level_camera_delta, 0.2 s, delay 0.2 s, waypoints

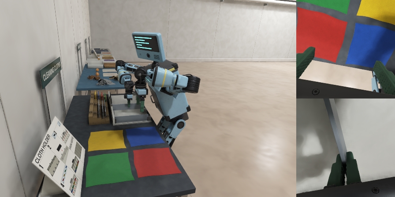R -159 663 1603, -1 100 0, 25 0 -97, 5. L -34 432 1042, 0 100 0, -24 0 97, 110. Base. Camera 743, 1 34 94, 100 -4 0

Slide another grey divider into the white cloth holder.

R500504500501500499495 B499500500
